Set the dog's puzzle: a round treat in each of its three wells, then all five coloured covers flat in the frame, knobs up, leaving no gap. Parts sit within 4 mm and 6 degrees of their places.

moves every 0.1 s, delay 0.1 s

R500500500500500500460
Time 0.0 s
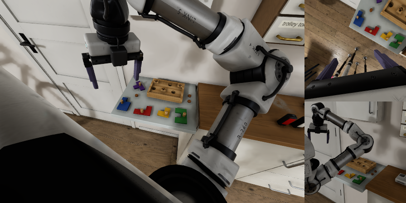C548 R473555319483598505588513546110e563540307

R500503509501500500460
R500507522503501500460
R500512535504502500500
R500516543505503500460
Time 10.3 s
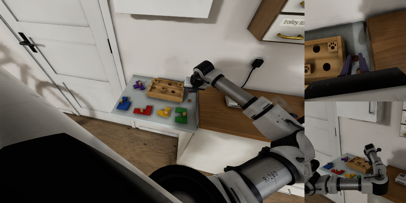C548 R557620381507590542598500482020e594573275

R466479524500503500500
R463486526501503500500
R462493526501503500500
R463503526501503500500e476501537
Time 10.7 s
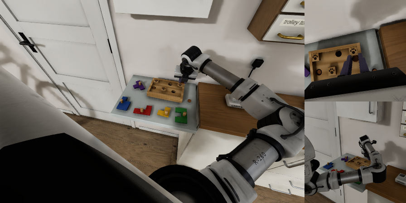C548 R543611390509590542597500477020e587567289

R467511523500503500500
R478517515500502500500
R490519508
R497513503501501500500
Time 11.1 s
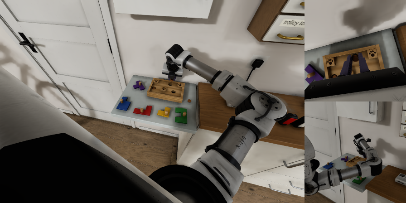C548 R530615399511590542596500474020e579568302

hold
R500500499500500500500
hold
R500501500
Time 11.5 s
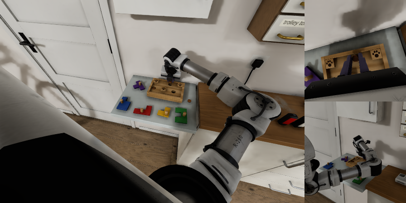C548 R529618400512590542596500473020e578570303

R500507500
R501513499
R502513499
R501510500500500500507
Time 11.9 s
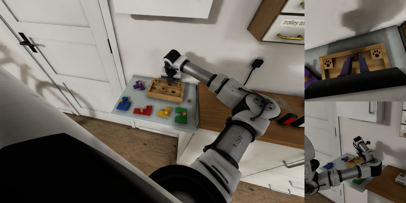C548 R530621399512590542596500473020e578571303

hold
hold
hold
hold
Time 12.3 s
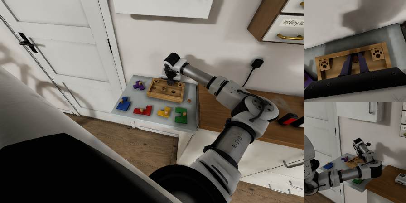C548 R530623399512590542596500473020e578572303

hold
hold
hold
R506492493500507500500
R512484485500515500500
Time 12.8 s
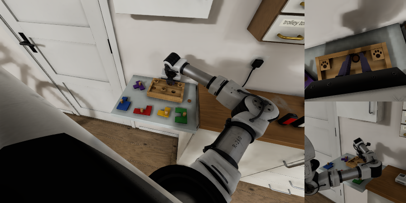C548 R530623399512590542596500472027e578572303

R521482474499523500500
R529487465499529501500
R534492460499532501500
R535496458499533500511
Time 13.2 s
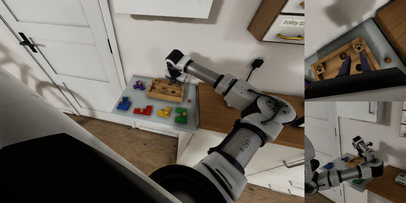C548 R540617388525590535581501441027e582568298

R534499458499533500500
R533503459499531500500
R526508467499526501500e509496483
R518511477499520501500e505491488
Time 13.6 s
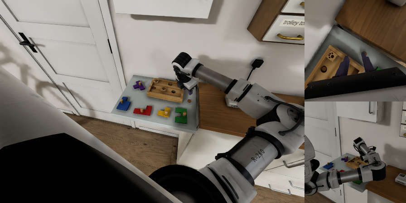C548 R553616371537591520547501412038e587566289

R509508489499511500500e501490495
R503504496
R500501500499501500500
hold
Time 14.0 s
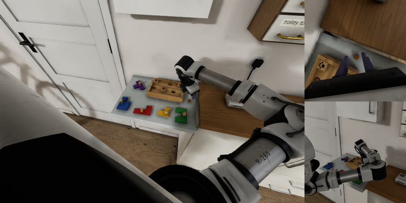C548 R557619367539591515535500406038e588563286

R500500500
R500502500
R501509500
R501517500501499500500
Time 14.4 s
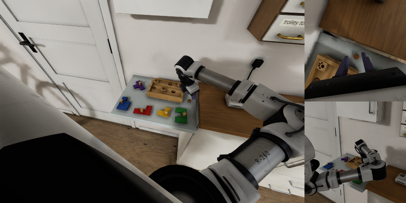C548 R557620367539591514534500406038e588563286

R501521500
R501519500500500500491
R500514501500500500500
R500508501
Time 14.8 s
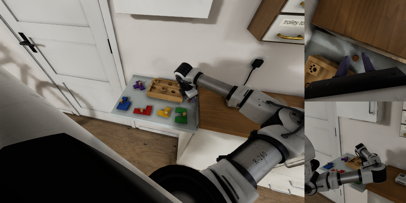C548 R557628367539591514535500406038e589566286

R500504500
hold
hold
R500499500500500500488
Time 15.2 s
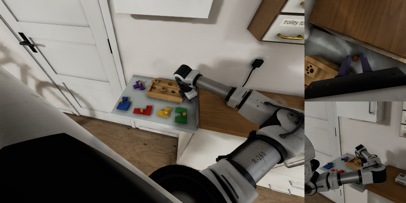C548 R557629367539591515535500406029e589568286

hold
hold
hold
R497486502500492500500
R493472504500484500500
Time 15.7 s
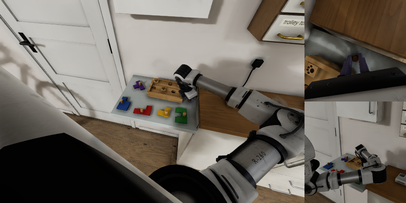C548 R557629367539591515535500406020e589567286

R485463509500475500500
R476464515500470499500
R467470521500467499500
R462479525500467500500
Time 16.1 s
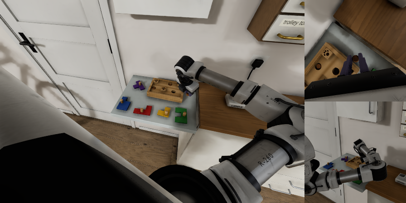C548 R551616371533591526563500422020e589561284

R462494525500468500500
R466508522500470500500
R477519515500476500500
R489522507500483500500
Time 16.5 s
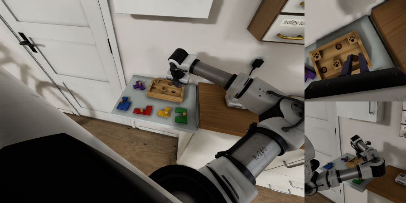C548 R536612380518591538591499458020e586561290

R497515502500491500500
hold
hold
hold
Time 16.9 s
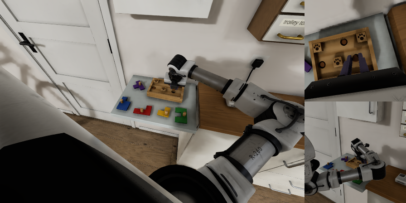C548 R533618382512591540596499473020e586565291

R501507500
R501513500
R500514500
R500509500500500500510
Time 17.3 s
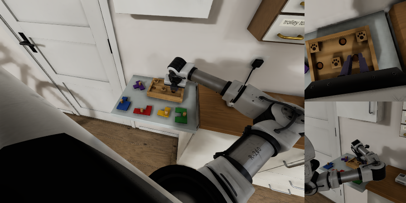C548 R533621382512591540596499473020e586567291

R500504500500500500507
R500501500
hold
hold
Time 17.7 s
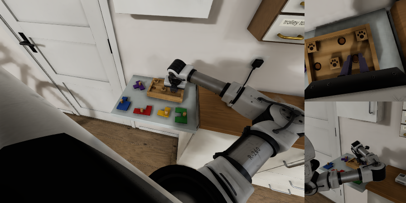C548 R533623382512591540596499473027e587568291

hold
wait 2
R497492492500501501500
R493484482499502501500
R488482467499504500500
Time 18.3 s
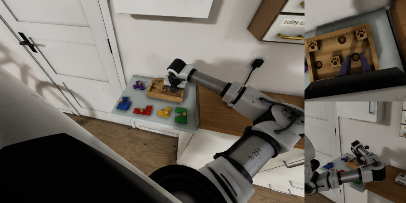C548 R532621380512591540596500472027e587567290

R484486457498505500505
R482492451498505501500
R482496450498505501500
R481500449498506501500e505498490
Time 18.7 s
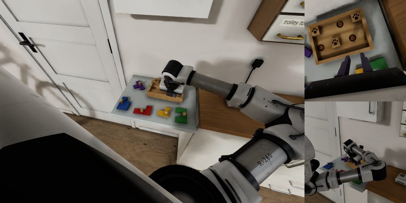C548 R526616362513592538594500466032e589562285

R482503451498506501500
R485508461498504501500
R490512473498503501500
R494509486
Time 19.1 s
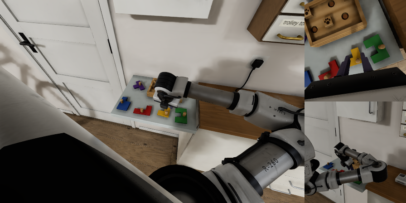C548 R519617345515592535591501460032e590562282

R498504495
hold
hold
R501507500
R502514500500501499500
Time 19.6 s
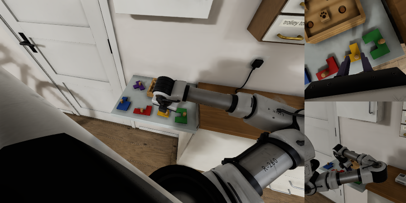C548 R518619342515593534591501459032e591563282

R502516500
R500514500500500500492
R500510500
R500507500
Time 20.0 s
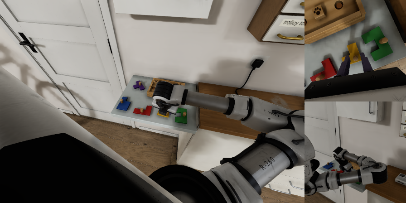C548 R519625342516593534591500458032e591565282

hold
hold
hold
R500500500500500500476
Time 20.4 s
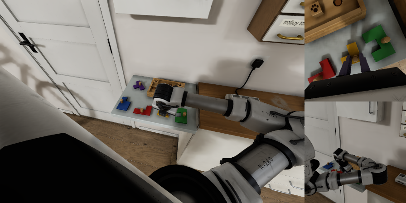C548 R519627342515593534591500458024e591566282

hold
hold
hold
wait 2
R503488504
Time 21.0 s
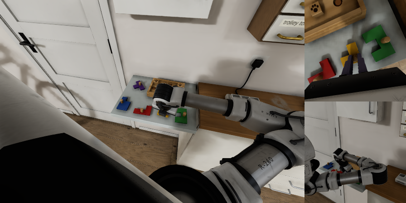C548 R519627342515593534591500458015e591566282

R508475511
R516471522
R522475532500499500500
R526481539
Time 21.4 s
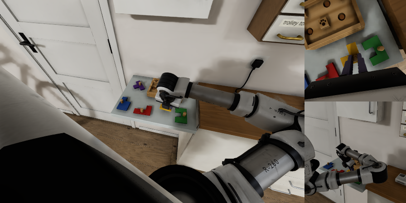C548 R523618349515593534591500458015e591563281

R527487541501499499500
R527492541501499499500
R526497539501499500500
R520505528
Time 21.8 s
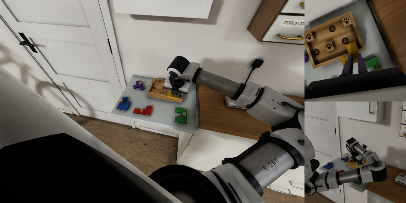C548 R534613365515593534592500460015e590561282

R512510516
R505508507
R501503502
hold
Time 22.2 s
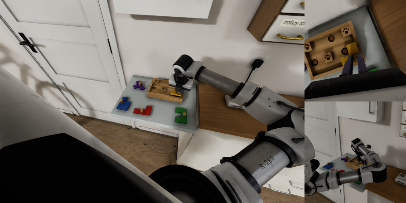C548 R539616372515593534592500460015e590564283

hold
R499503501500499500500
R499506501
R499508501
R500507500
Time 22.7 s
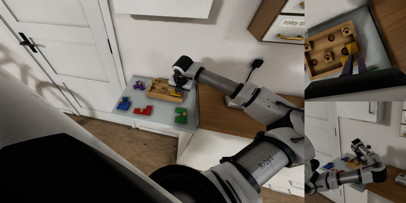C548 R539617372515593534592500461015e590564283

R500507500
R500506500
R500504500
R500502500500500499500
